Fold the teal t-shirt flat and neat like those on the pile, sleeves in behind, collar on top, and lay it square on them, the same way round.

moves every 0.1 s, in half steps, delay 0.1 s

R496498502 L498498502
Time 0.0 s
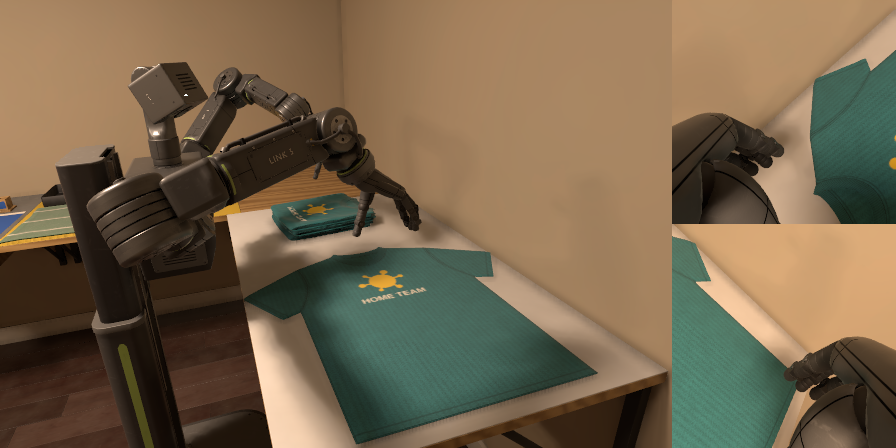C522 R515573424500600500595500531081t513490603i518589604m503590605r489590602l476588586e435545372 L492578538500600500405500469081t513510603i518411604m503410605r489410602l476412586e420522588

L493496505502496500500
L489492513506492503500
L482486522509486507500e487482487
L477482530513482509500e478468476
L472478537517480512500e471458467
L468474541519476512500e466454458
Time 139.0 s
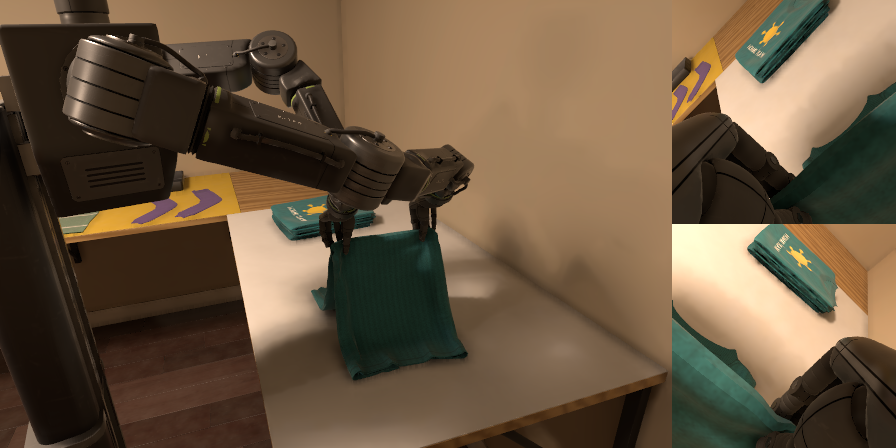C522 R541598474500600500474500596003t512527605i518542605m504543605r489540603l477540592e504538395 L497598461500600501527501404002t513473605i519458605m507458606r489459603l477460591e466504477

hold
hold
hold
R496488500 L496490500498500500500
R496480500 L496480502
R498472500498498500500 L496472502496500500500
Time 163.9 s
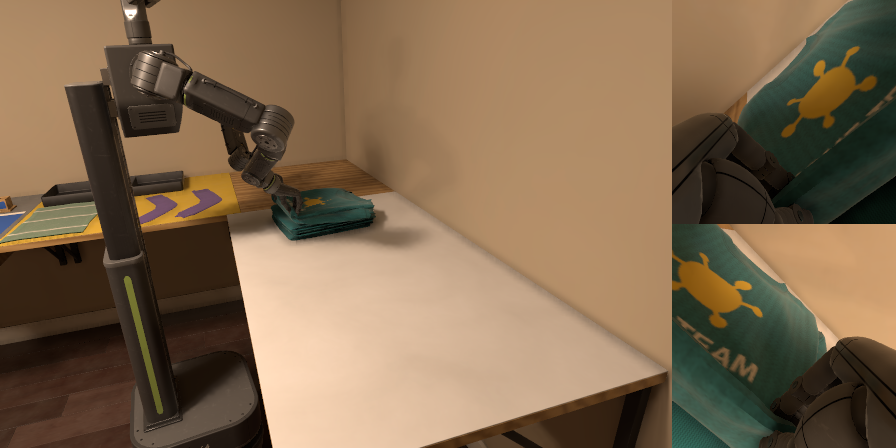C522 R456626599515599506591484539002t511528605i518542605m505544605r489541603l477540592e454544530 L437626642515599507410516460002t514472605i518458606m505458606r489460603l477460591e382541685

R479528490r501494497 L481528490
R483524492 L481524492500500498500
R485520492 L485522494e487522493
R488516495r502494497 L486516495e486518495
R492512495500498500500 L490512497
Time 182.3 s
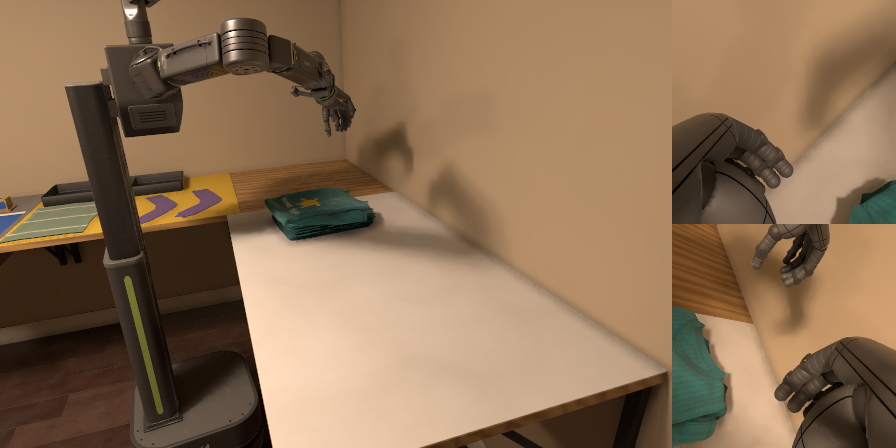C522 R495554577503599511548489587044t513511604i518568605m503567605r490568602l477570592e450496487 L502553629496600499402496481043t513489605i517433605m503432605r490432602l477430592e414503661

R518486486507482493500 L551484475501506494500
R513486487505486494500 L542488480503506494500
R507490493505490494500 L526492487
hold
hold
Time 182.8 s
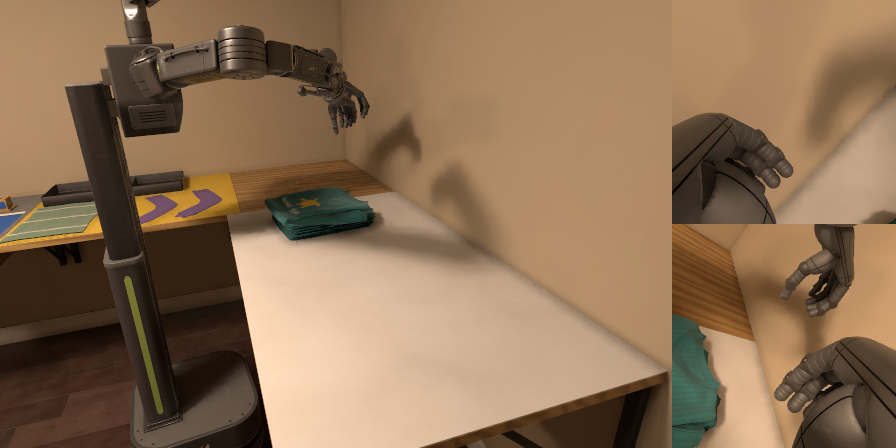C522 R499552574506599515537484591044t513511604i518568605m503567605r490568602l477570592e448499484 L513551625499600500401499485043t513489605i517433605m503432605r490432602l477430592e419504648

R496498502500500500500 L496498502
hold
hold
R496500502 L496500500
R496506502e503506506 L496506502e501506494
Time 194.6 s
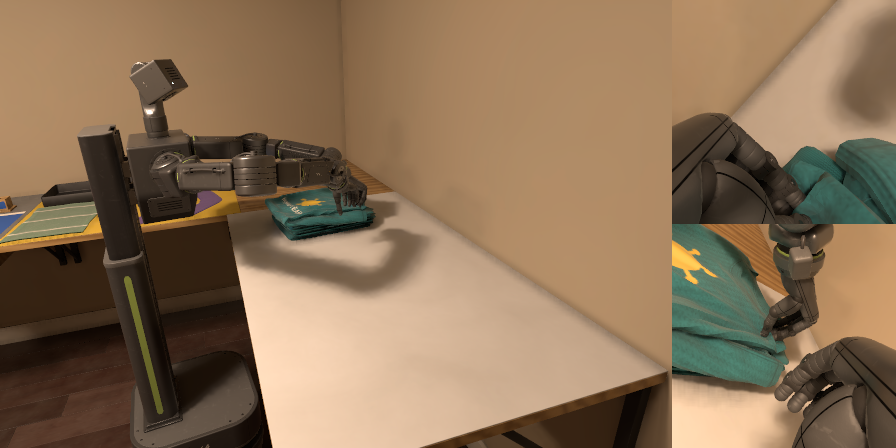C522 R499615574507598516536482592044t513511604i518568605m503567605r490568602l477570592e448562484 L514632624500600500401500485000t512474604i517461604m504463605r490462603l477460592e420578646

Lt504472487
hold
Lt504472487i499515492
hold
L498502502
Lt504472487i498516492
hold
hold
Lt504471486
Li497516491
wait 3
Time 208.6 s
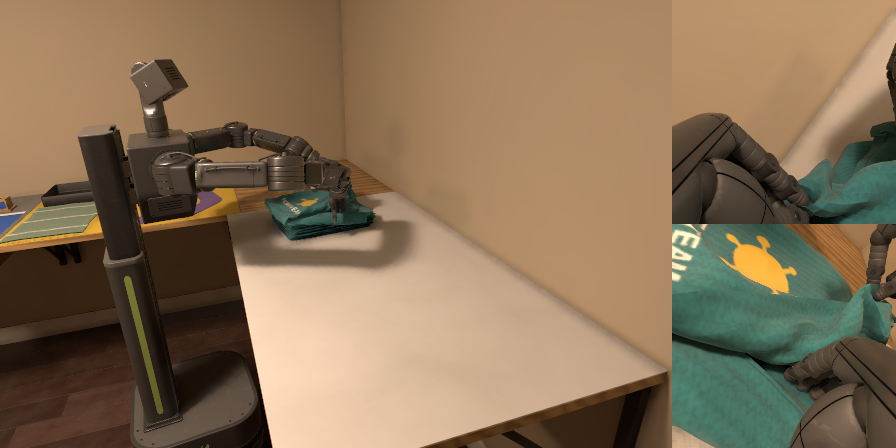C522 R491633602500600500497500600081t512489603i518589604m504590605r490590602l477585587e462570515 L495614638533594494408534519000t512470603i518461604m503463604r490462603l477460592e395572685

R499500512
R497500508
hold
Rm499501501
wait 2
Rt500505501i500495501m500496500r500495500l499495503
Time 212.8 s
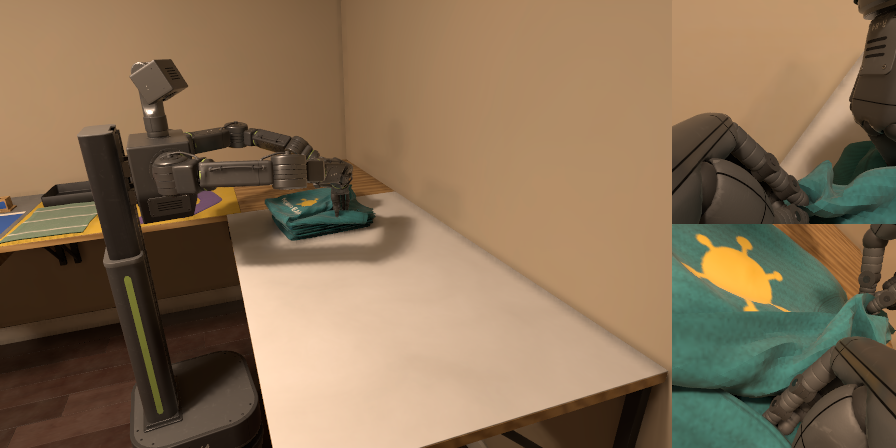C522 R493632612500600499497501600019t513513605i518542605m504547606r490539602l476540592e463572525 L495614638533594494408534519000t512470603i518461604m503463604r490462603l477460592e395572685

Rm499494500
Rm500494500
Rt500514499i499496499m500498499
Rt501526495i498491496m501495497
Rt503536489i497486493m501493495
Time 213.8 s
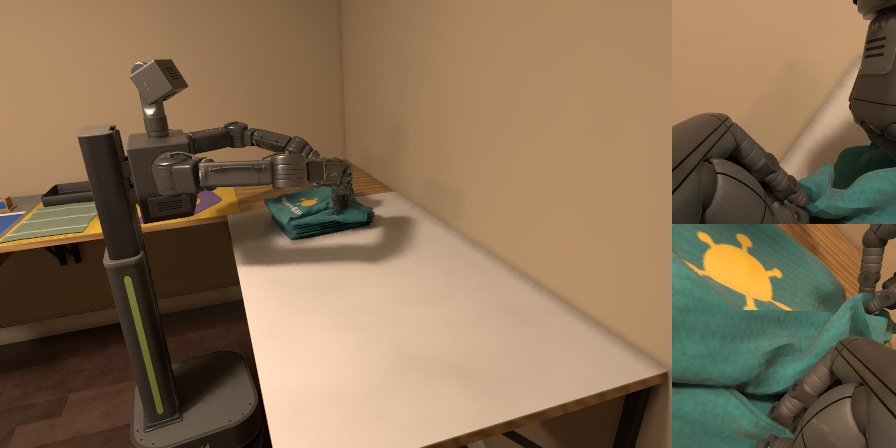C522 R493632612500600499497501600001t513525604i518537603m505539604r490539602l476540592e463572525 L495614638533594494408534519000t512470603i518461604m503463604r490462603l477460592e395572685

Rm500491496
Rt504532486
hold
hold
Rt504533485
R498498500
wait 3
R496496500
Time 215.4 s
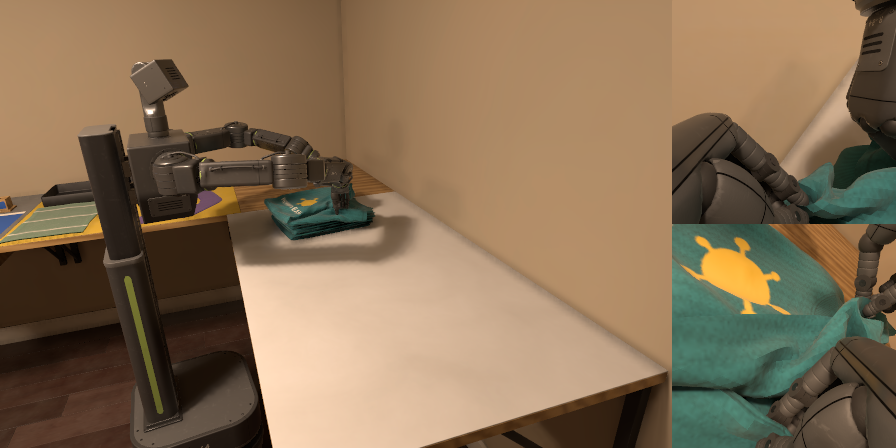C522 R493631612500600500497500600000t513525604i518537604m504539605r490538602l476540592e463571525 L495614638533594493408534519000t512470603i518461604m503463604r490462603l477460592e395572685

R498498500
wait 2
R498494500502500498500 L496498502500502498500
R496492500504500498500 L492498503
R496486502506500499500 L489498505498502496500
R496484504506500501500 L487496505498502496500
R495484506508500501500 L487496507499502494500
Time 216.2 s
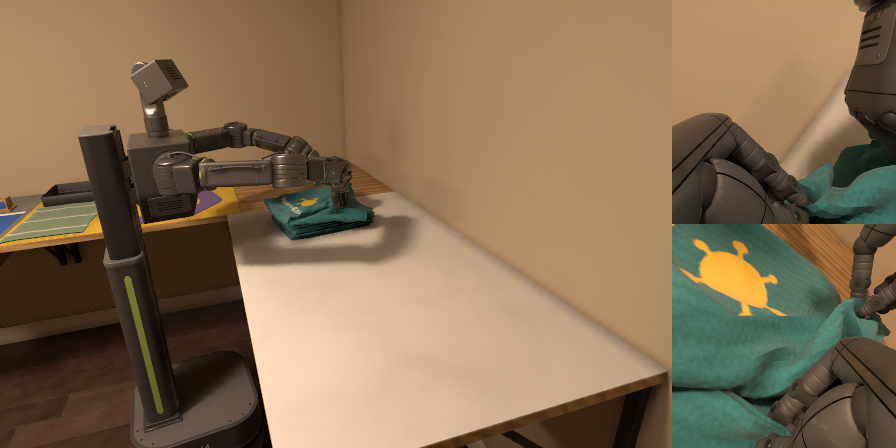C522 R493630612500600501497499600000t513525604i518537604m504539605r490538602l476540592e463571524 L494614639534594493408535519000t512470603i518461604m503463604r490462603l477460592e394572686

R495484506508500501500 L487496509499504494500
R495486508510500499500 L485496510499504494500
R495486508510500499500 L483496510499504494500
R493490509510502499500 L483496510499504494500
R493492511510502501500 L483498510499504494500
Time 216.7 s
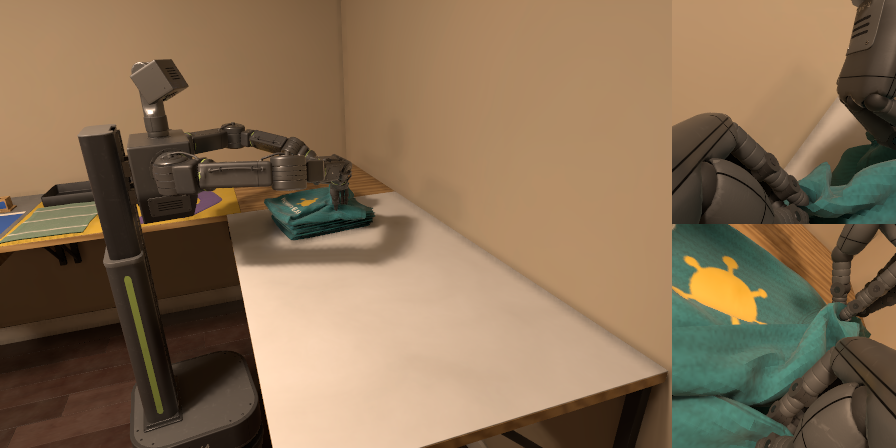C522 R493628614500600507497493600000t513525604i518537604m504539605r490538602l476540592e463572522 L492614641538592491410539521000t512470603i518462604m503463604r490462603l477460592e390574688

R492494515510500501500 L483500510499504494500
R494496517510500501500 L483500510497504494500
R494496517510500499500 L483500508497504494500
R494498517510500499500 L485500508499502494500
R494498517510500499500 L487500509499502494500
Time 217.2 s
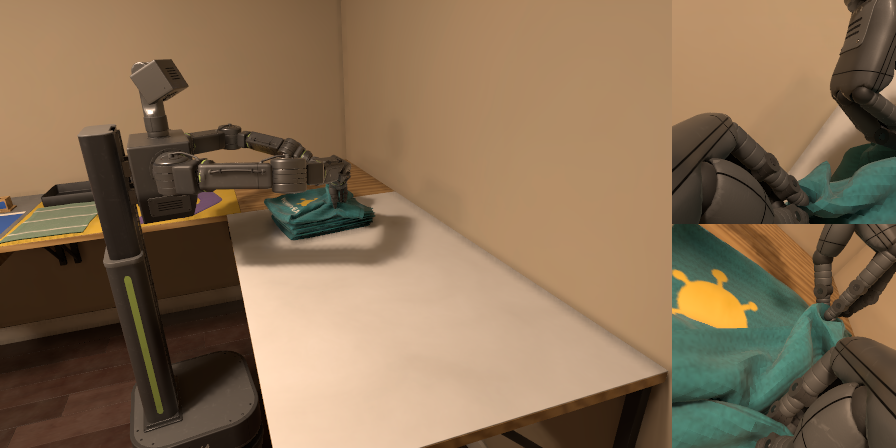C522 R492627617500599514498486599000t513525604i518537604m504539605r490538602l476540592e463573522 L489613643542590489413543523000t512470603i518462604m503463604r490462603l477460592e386575691

R494498517510500501500 L487500507499502494500
R494498515508500501500 L487500507
R495498514506500501500 L489498505498502496500
hold
R498498504 L496498502500502498500
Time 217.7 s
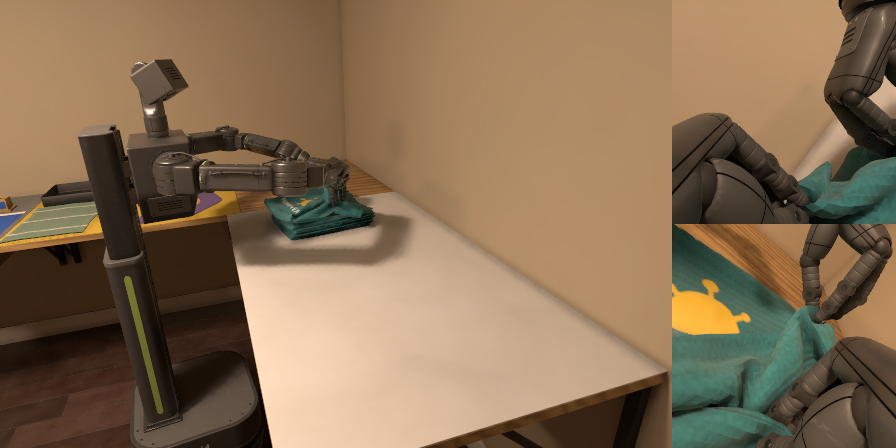C522 R491626621499598520498480598000t513525604i518537604m504539606r490538602l476540592e463576523 L487614644545589487415546523000t512470603i518462604m503463604r490462603l477460592e383577693

hold
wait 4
L498500498
L498500496
hold
hold
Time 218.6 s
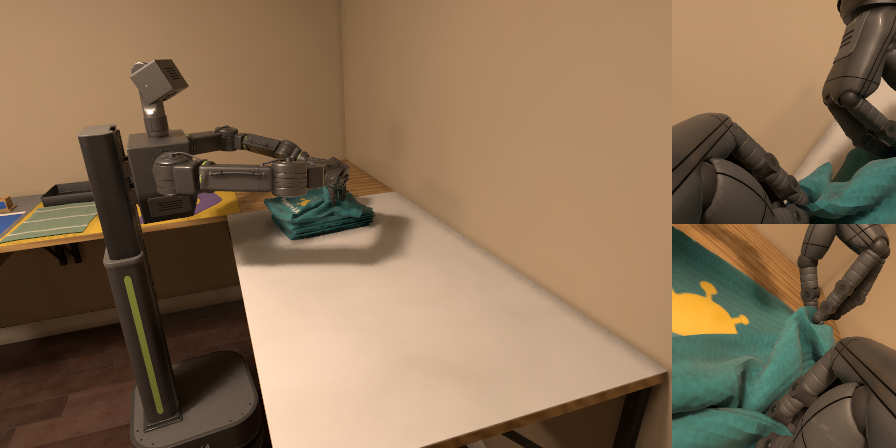C522 R491626622500598521498479598000t513525604i518537604m504539606r490538602l476540592e463576523 L486614645545588487415547524000t512470603i518462604m503463604r490462603l477460592e382577693

L498498498
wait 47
R496500502 L496498500
R495502506 L494498501500500498500
R495504510498500500500 L491498505
R495506514 L491500507
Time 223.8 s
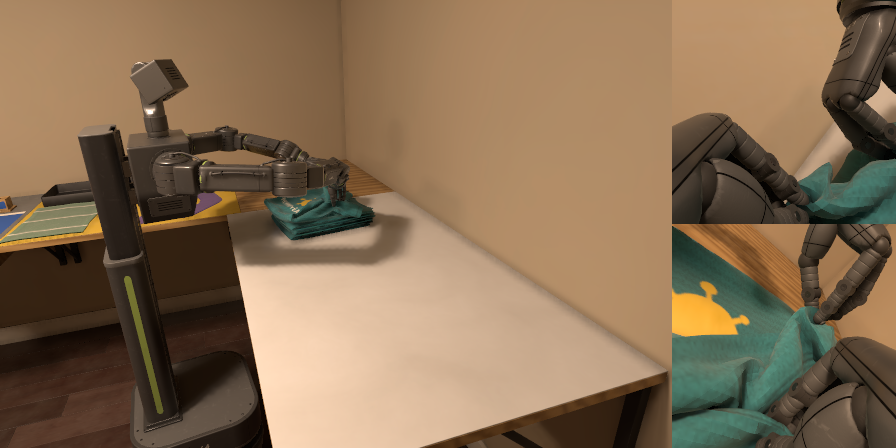C522 R491627622500598521498479598000t513525604i518537604m504539606r490538602l476540592e463576524 L486613645546588487415547524000t512470603i518462604m503463604r490462603l477460592e382577693

R494508515 L489500507498502498500
R492508515498500500500 L489500507498502496500
R492508515496500500500e500496522 L489498507
R493508513e501496524 L489498507
R495506514 L491496507500500498500
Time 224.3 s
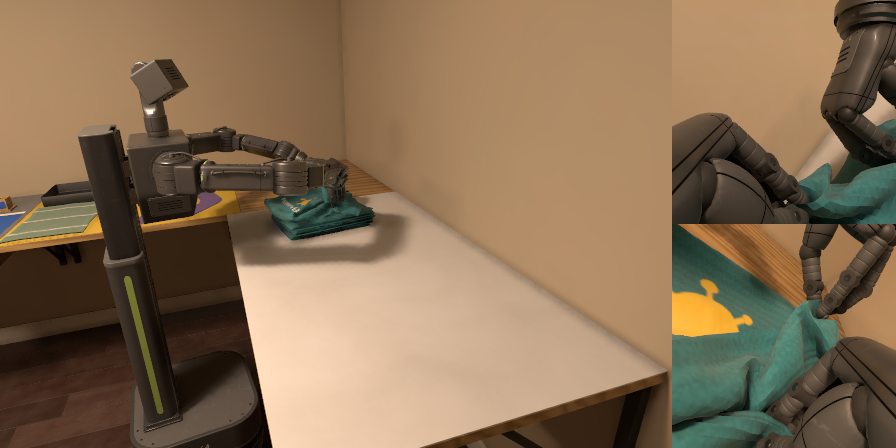C522 R490628625499598519498481598000t513525604i518537604m504539606r490538602l476540592e463576527 L485614646547587486416549524000t512470603i518462604m503463604r490462603l477460592e380578694

R495506512498500500500 L491498505
hold
hold
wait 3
Rt504532486
Rt503529488i498489494m500493496r499502500l500502500
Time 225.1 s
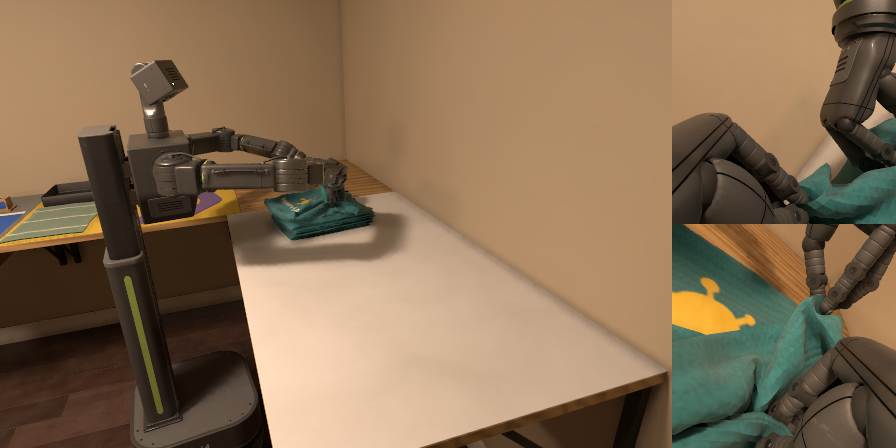C522 R489629627500598517498483598000t513525604i518537604m504539606r490538602l476540592e463575530 L484613647548587486417550524000t512470603i518462604m503463604r490462603l477460592e378578695

R498498500t501515495i500503499m499505499r499509501l498510501
R498498498498500500500t500499500i500515502m499513500r499516500l499520501
R498496498t500493500i500517502m499515500r500517500l500518500
R498496498496500500500t500490501i499516500m500512499r501512500l502510499
R498494500i499516499m500510499r501507500l502505499
R498494500496500500500t500497500i499513499m500505500
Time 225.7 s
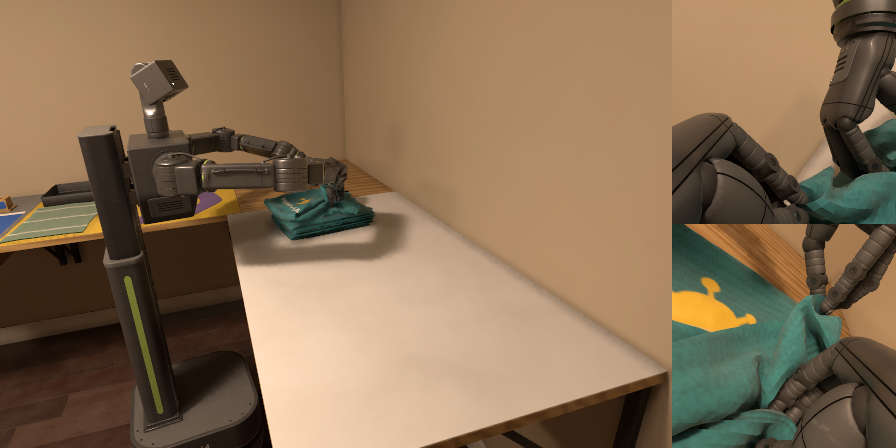C522 R489629627499599516498484599019t513522604i518553605m504554605r489556603l476559592e463575530 L484613647548587486417550524000t512470603i518462604m503463604r490462603l477460592e378578695

Rt500499500
R498496498t500501500
R498496498498500500500t500503500i500505500r500498499l500498500
Rt500508499i501498501m500499500
Rt501514497i501494500m500497499r500498500
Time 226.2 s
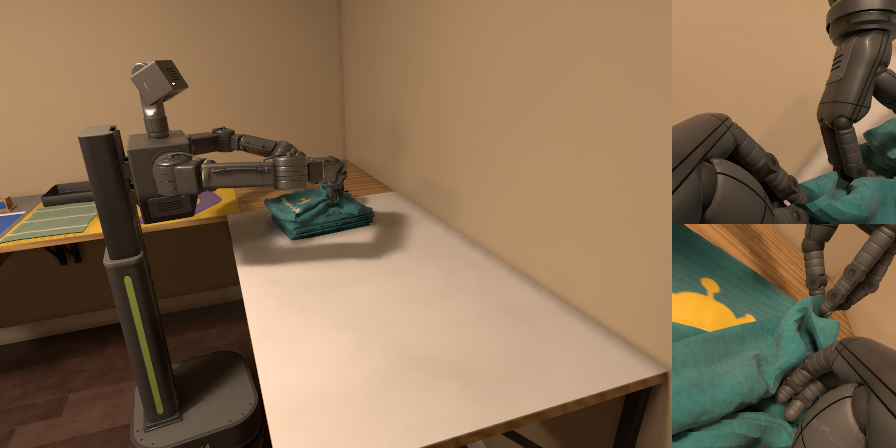C522 R489629627500599514498486599030t513520604i517566604m504559605r490559602l477561592e463574531 L484613647548587486417550524000t512470603i518462604m503463604r490462603l477460592e378578695

Rt501516495i500490499m500496498
Rt501511497i500493499m500496499r500499500l500499500
Rt500502500i500497500m500498500r500498500l500498500
Rt500496502i500501501r500498500l500497500
Rt499495502m500500501r500497500l500497500
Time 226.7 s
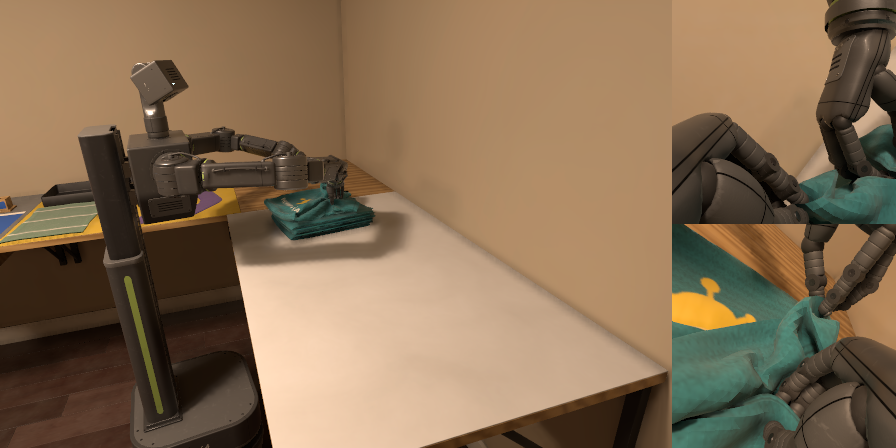C522 R489628627500599514498486599008t514535601i517557604m504555604r490556602l477558592e463574531 L484613647548587486417550524000t512470603i518462604m503463604r490462603l477460592e378578695

R498496498t499495502r500497500l500497500
R501486494i500501500
R501474490t500497501
R502466484r500499500
R502462480
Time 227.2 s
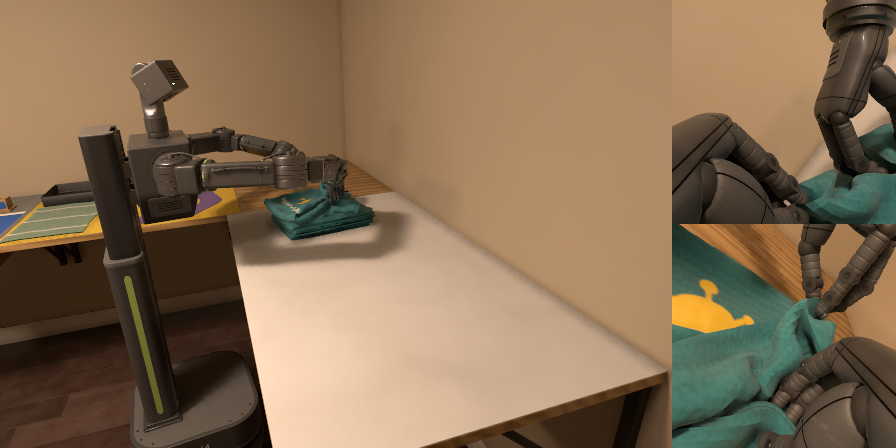C522 R489628627500599514497486599015t513529604i517559605m504555605r490553602l477555592e463573530 L484613647548587486417550524000t512470603i518462604m503463604r490462603l477460592e378578695

R504464476t500495501i500499501m500502501r500502500l500502500
R507468469498502500500t500492500m500504500r500507500l500507500
R510474465498506500500t500493500
R507482473
hold
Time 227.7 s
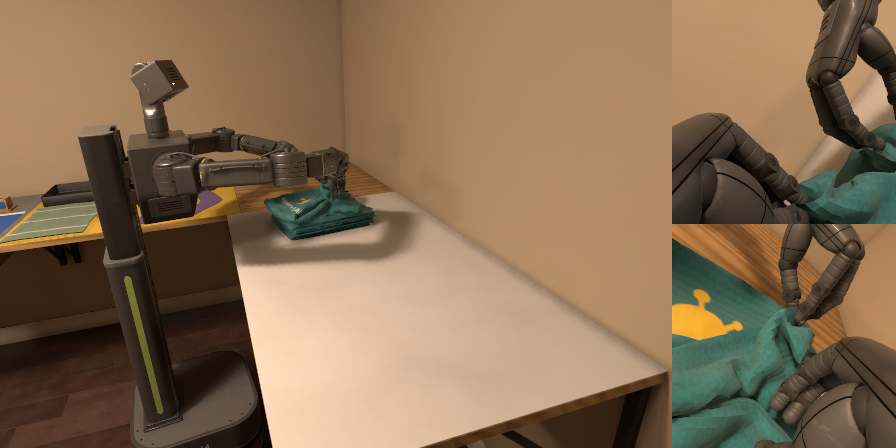C522 R491621622500599514498486599022t513523604i517559606m504557605r490556602l477558592e463570526 L484613647548587486417550524000t512470603i518462604m503463604r490462603l477460592e378578695

hold
hold
hold
R501494488500502500500
R504488476498506500500
R510482463496510500500
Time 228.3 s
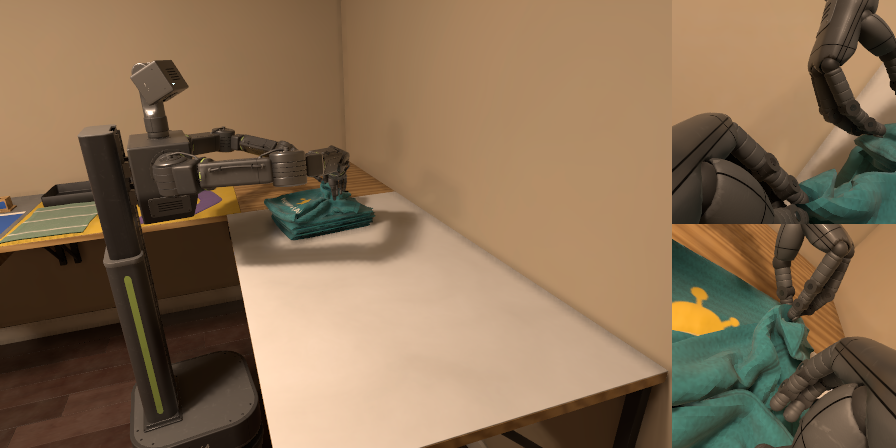C522 R492619620500599513500487599025t513520604i517558606m504559605r490559602l477561592e463569524 L484613647548587486417550524000t512470603i518462604m503463604r490462603l477460592e378578695

R513478453496512500500
R514476445494514501500
R516476439494514501500
R517474435492518501500
R519476434492520501500e488472459
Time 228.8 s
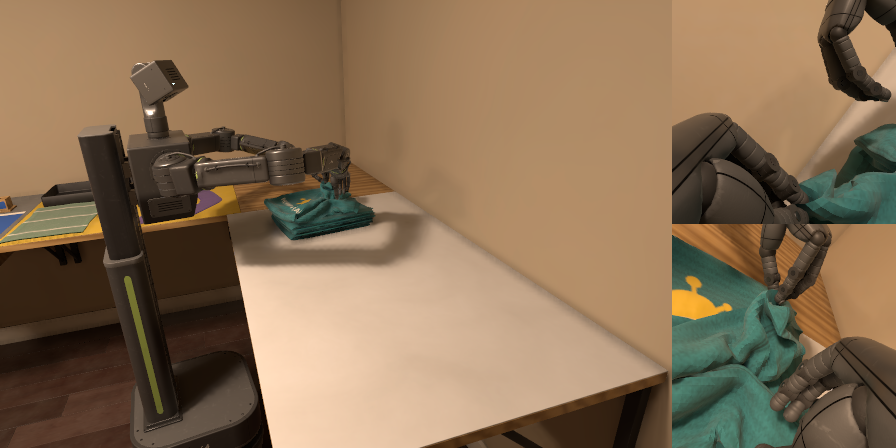C522 R495615610501600510508490599025t513520604i517558606m504559605r490559602l477561592e462566516 L484613647548587486417550524000t512470603i518462604m503463604r490462603l477460592e378578695

R517476431492522501500e488470461
R517478433492522503500
R515480437492520503500
R514484441492518501500
R511486449492516501500
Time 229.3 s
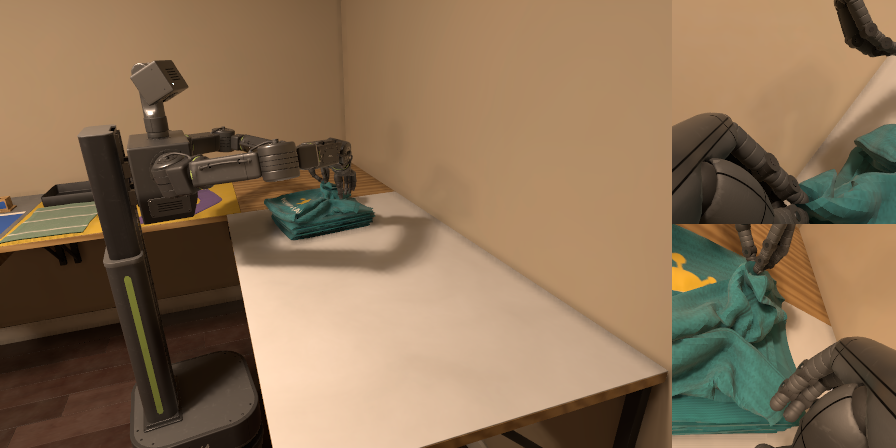C522 R498611598501600505521495598025t513520604i517558606m504559605r490559602l477561592e459560507 L484613647548587486417550524000t512470603i518462604m503463604r490462603l477460592e378578695

R511488457494514501500
R505492472496510502500
R502496484
R499498494498502500500
hold
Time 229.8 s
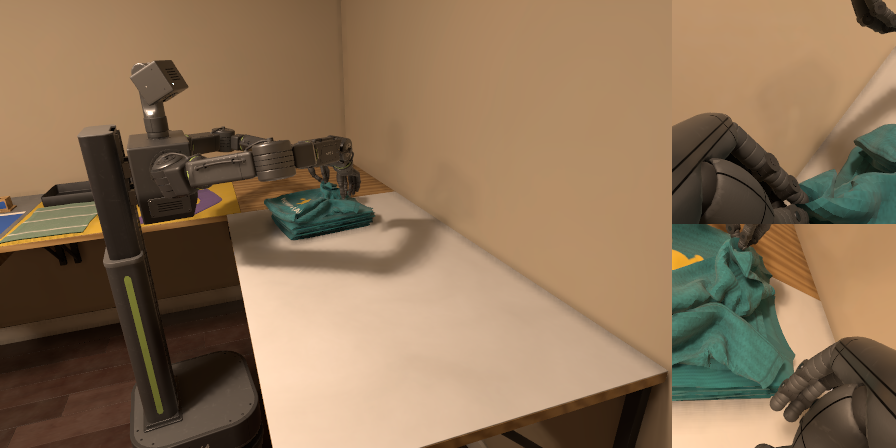C522 R501609589500600501532499595025t513520604i517558606m504559605r490559602l477561592e457559502 L484613647548587486417550524000t512470603i518462604m503463604r490462603l477460592e378578695

hold
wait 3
R493500507500496500500
R490500517500492500500
R485502527500486500500
R483504530500484500500
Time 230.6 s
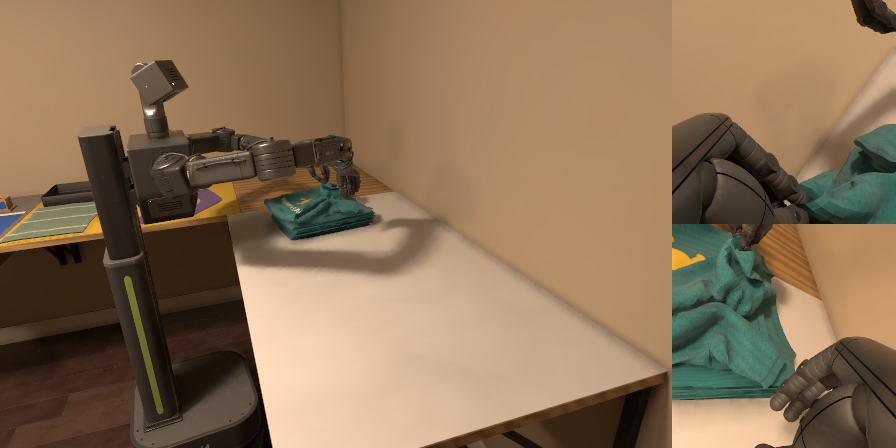C522 R501609589500600500531500595025t513520604i517558606m504559605r490559602l477561592e457559503 L484613647548587486417550524000t512470603i518462604m503463604r490462603l477460592e378578695

R480506534500482500500e511504531
R480510536500480500500e511506533
R478514540500478500500e512510537
R477518542500476500500e512518537
R477520544500474500500e512520539
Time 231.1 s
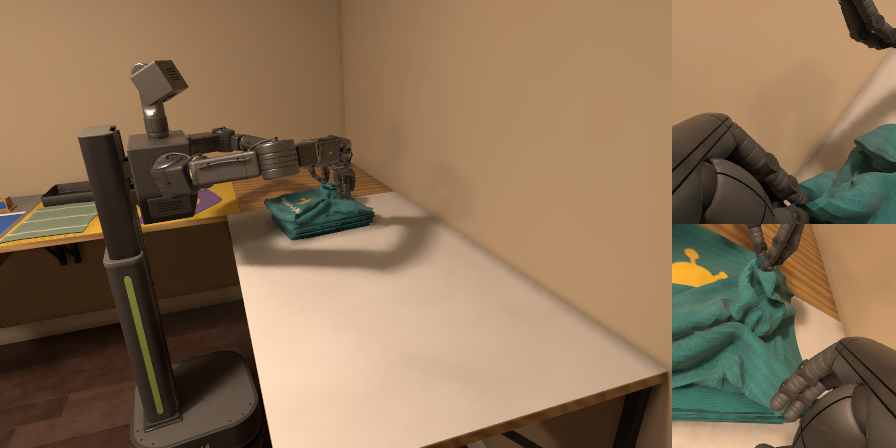C522 R497611597500600500518500598025t513520604i517558606m504559605r490559602l477561592e459560509 L484613647548587486417550524000t512470603i518462604m503463604r490462603l477460592e378578695

R475524544500474498500e512520541
R475526544500474498500
R475530544500474498500
R473534543502474500500
R476538542502474500500
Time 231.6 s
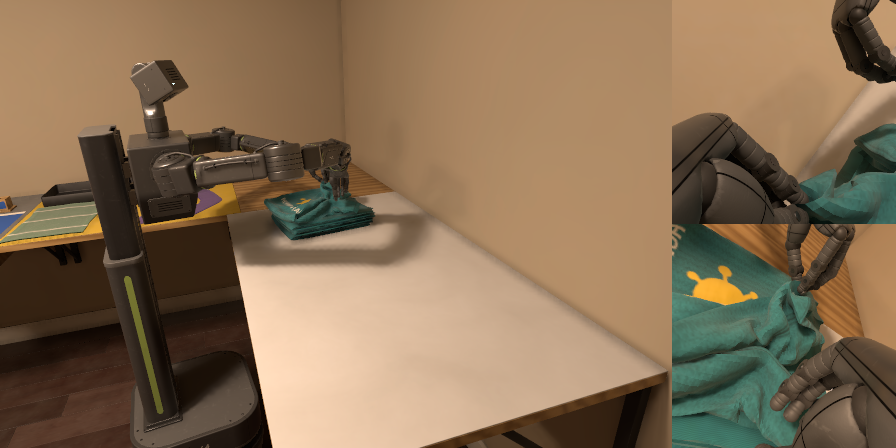C522 R493616606501600499500501600025t513520604i517558606m504559605r490559602l477561592e462563517 L484613647548587486417550524000t512470603i518462604m503463604r490462603l477460592e378578695

R481542532500478500500
R486544521500484500500
R493544509
R496544502
R498542498e501520506
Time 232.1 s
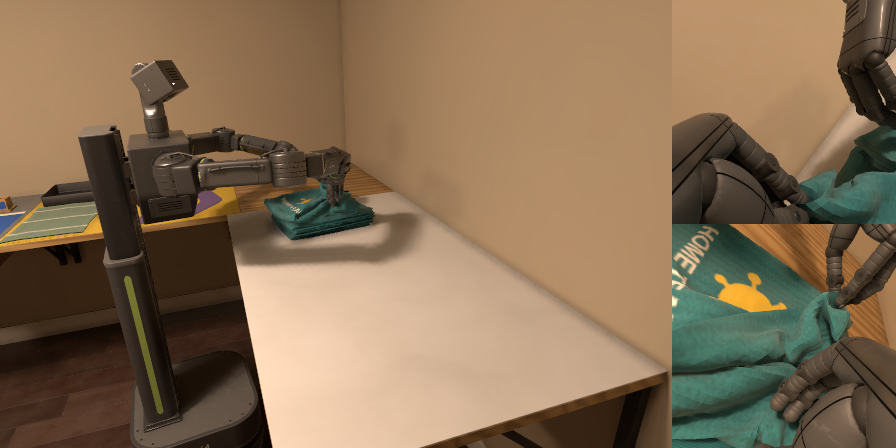C522 R489625612500600500485500599025t513520604i517558606m504559605r490559602l477561592e463570523 L484613647548587486417550524000t512470603i518462604m503463604r490462603l477460592e378578695

R498536498e501514508
R498524498
hold
hold
hold
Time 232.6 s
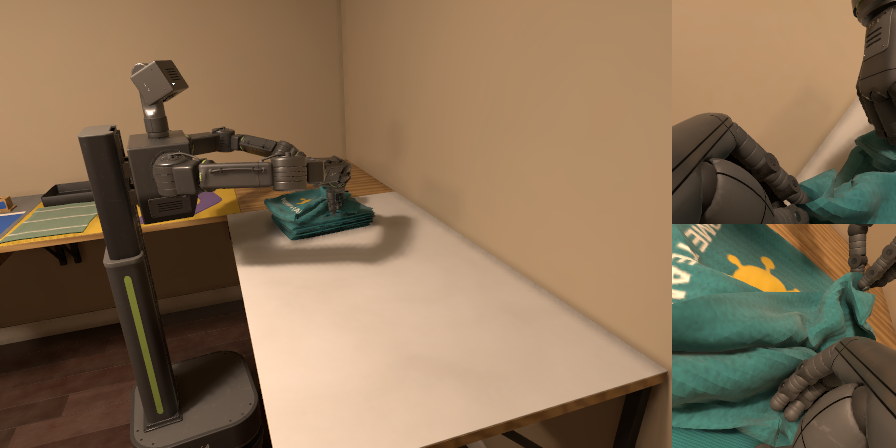C522 R489631612500600500485500599025t513520604i517558606m504559605r490559602l477561592e463573524 L484613647548587486417550524000t512470603i518462604m503463604r490462603l477460592e378578695

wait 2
R498498496
R499498494
R501498490
R501498488
R503500486
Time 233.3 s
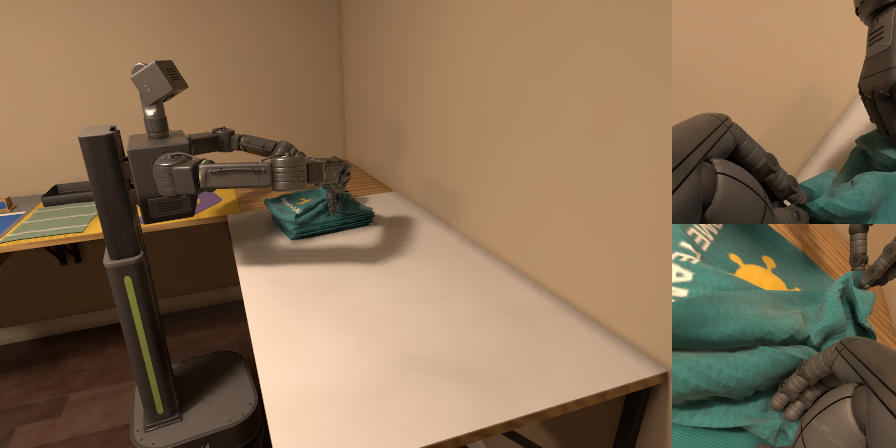C522 R490631611500600500485500599025t513520604i517558606m504559605r490559602l477561592e463573523 L484613647548587486417550524000t512470603i518462604m503463604r490462603l477460592e378578695

R504500484
R504500484
R504498484
R504498484
R503498486
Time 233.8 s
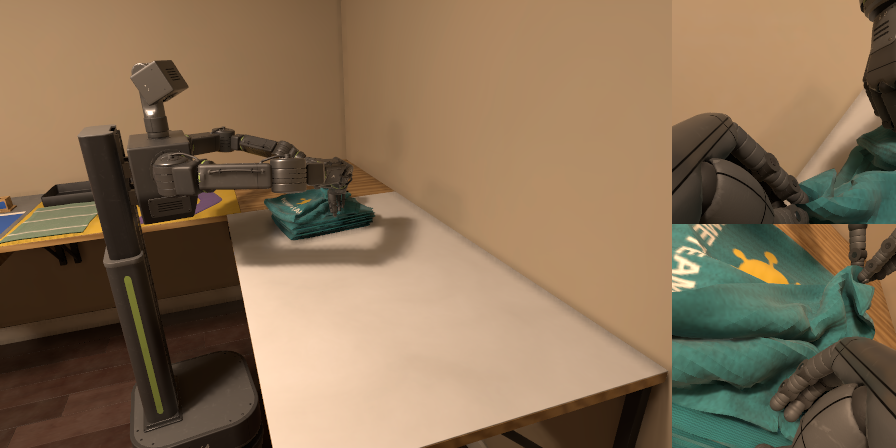C522 R491632608500600500485500599025t513520604i517558606m504559605r490559602l477561592e463573521 L484613647548587486417550524000t512470603i518462604m503463604r490462603l477460592e378578695

R501498486
R501498490
hold
hold
R498500498
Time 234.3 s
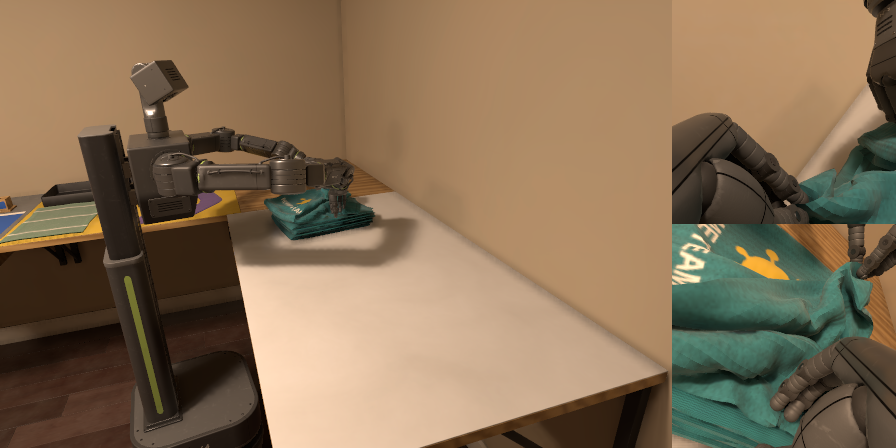C522 R492632606500600500485500599025t513520604i517558606m504559605r490559602l477561592e462573520 L484613647548587486417550524000t512470603i518462604m503463604r490462603l477460592e378578695

hold
hold
R498498498
hold
hold
R498498498
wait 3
R498484498 L500494498
R498470498 L500490496500498502500
R498456498 L503484494502498504500
R498448496 L503482492501496506500
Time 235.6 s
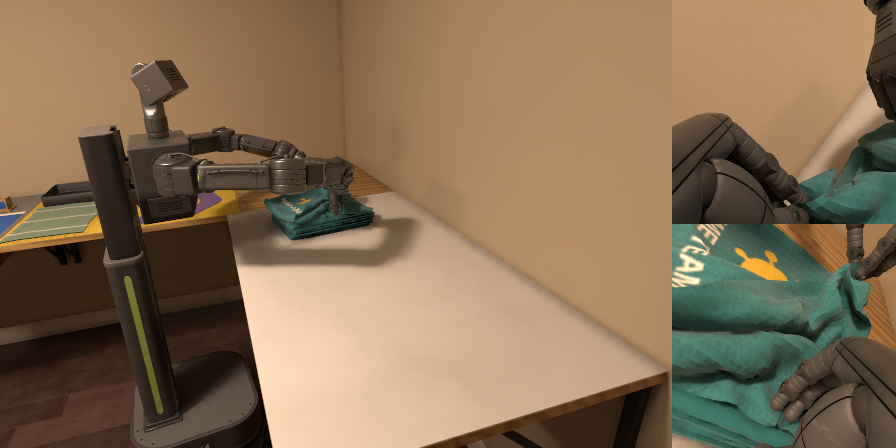C522 R492630606500600500485500599025t513520604i517558606m504559605r490559602l477561592e462573519 L484613647548587486417549524000t512470603i518462604m503463604r490462603l477460592e378578695

R501448492502504500500 L505480490501496506500
R501450490502508500500e497476488 L507480489501496506500
R504452484504516500500e494470477 L509480489501494506500
R502454480504522500500 L509478489503494506500
R505456470506528501500 L511480487503492508500
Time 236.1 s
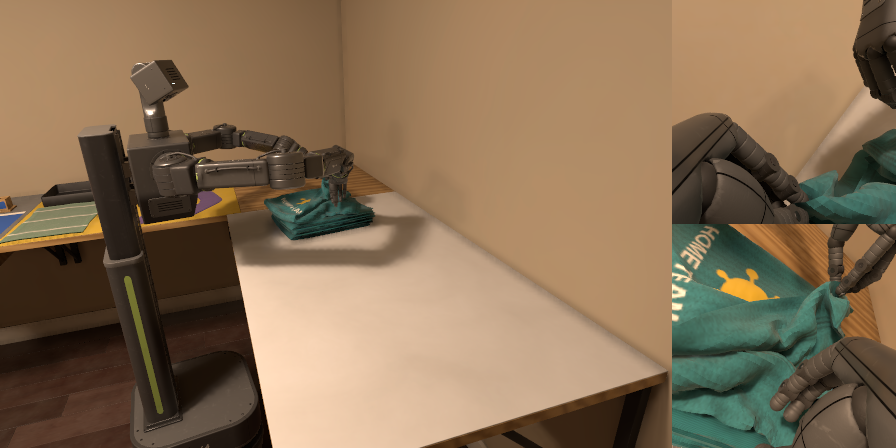C522 R492620605500600501489499599025t513520604i517558606m504559605r490559602l477561592e462568516 L485609646544589488414546522000t512470603i518462604m503463604r490462603l477460592e381574694

R508458463506530501500 L512480485503492508500
R511462453506530501500 L512480483501492508500
R512464447506530499500 L512482481501494508500
R512468443506528499500 L512484483501494506500
R512474441504528498500 L514486483501494506500
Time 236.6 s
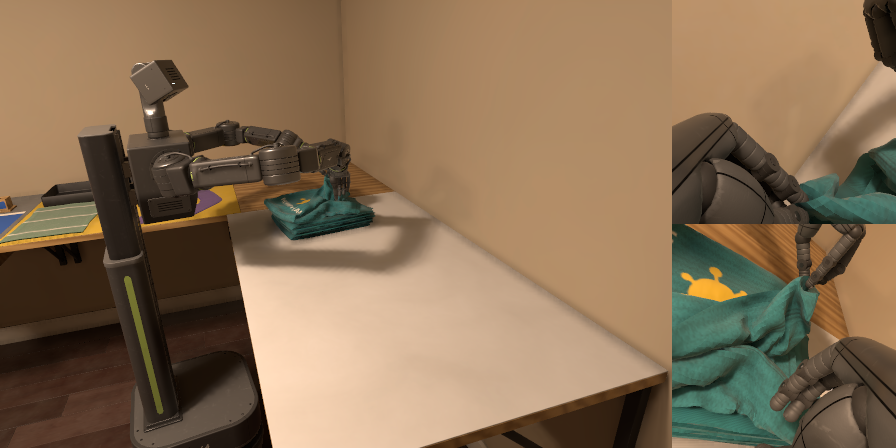C522 R494612597501600505509495599025t513520604i517558606m504559605r490559602l477561592e459562506 L488606643539592492410540518000t512470603i518462604m503463604r490462603l477460592e386571691

R514480441504526500500 L512488485501494506500
R514486443504522500500e479494454 L512490485501494506500
R512492447504520500500e480494460 L509492487501494506500
R509494453502516500500 L507492489502496504500
R505496468 L503494492
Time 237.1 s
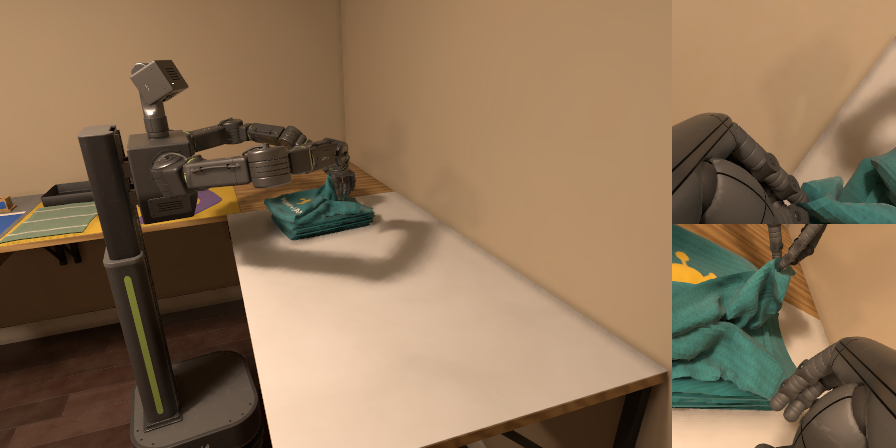C522 R498608586502600508526492596025t513520604i517558606m504559605r490559602l477561592e455561495 L491604640535593494408536515000t512470603i518461604m503463604r490462603l477460592e391569688

R502498484500506500500 L500496496
hold
hold
R498498500
hold
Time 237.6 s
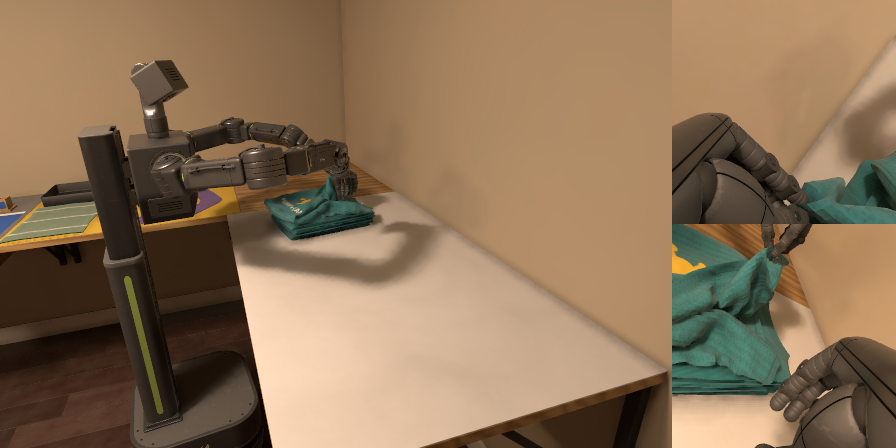C522 R499608582503600509531491595025t513520604i517558606m504559605r490559602l477561592e453560492 L491603639534594495407535514000t513470603i518461604m503463604r490462603l477460592e392568687

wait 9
R495498510500496500500
R492500519500492500500
R491502531500486500500
R488502539500484500500
R487504543500482500500
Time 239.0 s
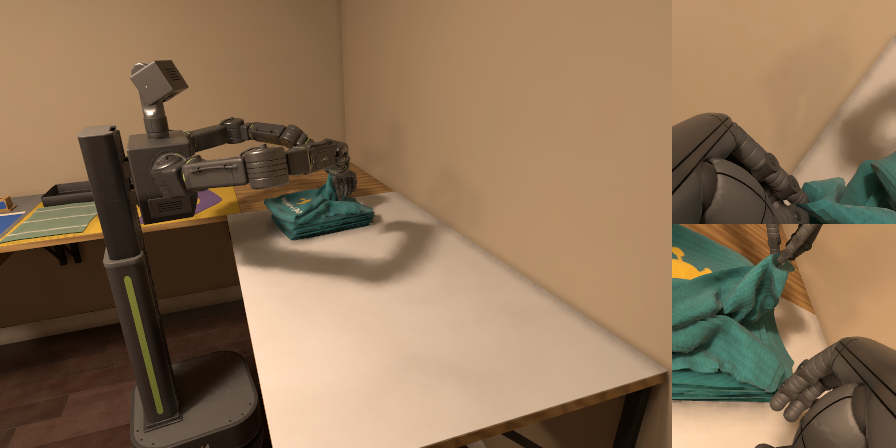C522 R498608585502600508527491596025t513520604i517558606m504559605r490559602l477561592e454561494 L491603639534594495407535514000t513470603i518461604m503463604r490462603l477460592e392568687

R485506547500480500500
R485508549500478498500
R484510553500478498500
R484514555500476498500e519510550
R482516556500474500500
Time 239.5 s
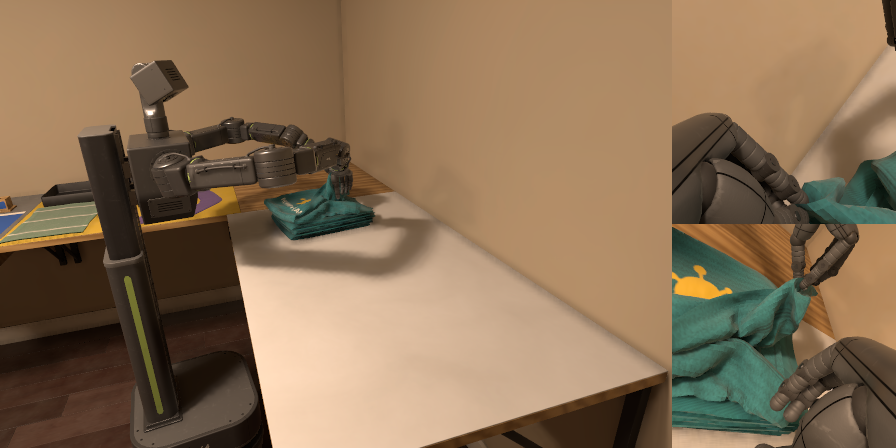C522 R495610595501600508513492599025t513520604i517558606m504559605r490559602l477561592e458562502 L491603639534594495407535514000t513470603i518461604m503463604r490462603l477460592e392568687

R480520556500474500500
R480520558500474500500
R480522558500474500500
R478522560502474500500
R476526560502476500500
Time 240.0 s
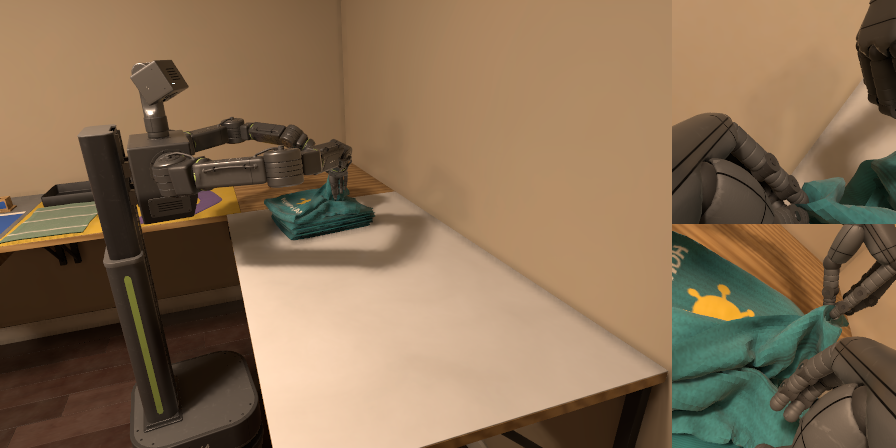C522 R492614606499600508494492599025t513520604i517558606m504559605r490559602l477561592e461566513 L491603639534594495407535514000t513470603i518461604m503463604r490462603l477460592e392568687

R475528562502478500500e509524565
R478534554500478498500e506520561
R481538542500480498500e505524553
R490542523
R495542508500492500500
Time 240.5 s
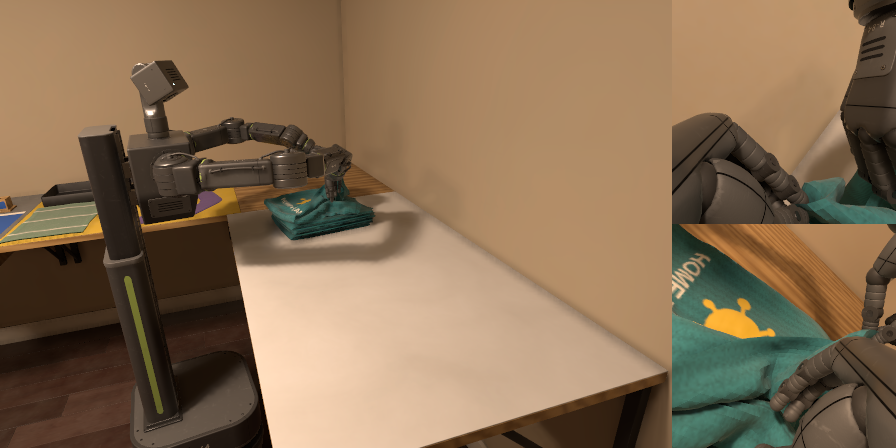C522 R488621617498600508478492597025t513520604i517558606m504559605r490559602l477561592e463570525 L491603639534594495407535514000t513470603i518461604m503463604r490462603l477460592e392568687

R501544494
R501540488
R502536482
R502530482
R502520484
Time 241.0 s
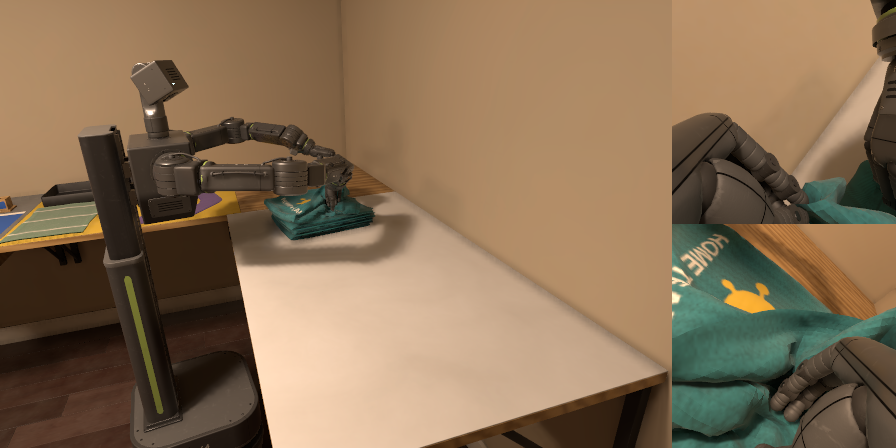C522 R488629616498600508476491597025t513520604i517558606m504558605r490559602l477561592e463576526 L491603639534594495407535514000t513470603i518461604m503463604r490462603l477460592e392568687

hold
Ri501501499
hold
hold
hold
hold
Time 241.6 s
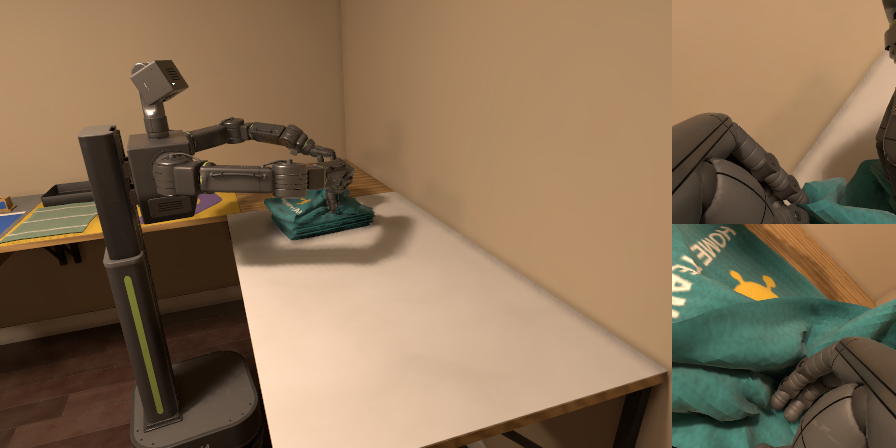C522 R489631615498600508476491597026t513520604i518559605m504558605r490559602l477561592e463577525 L491603639534594495407535514000t513470603i518461604m503463604r490462603l477460592e392568687

hold
R498500498i500500501
R501500494m500501501
R501500490i499500501
R501502488
R501502486
R503502486t500499501
R503502486t499499501
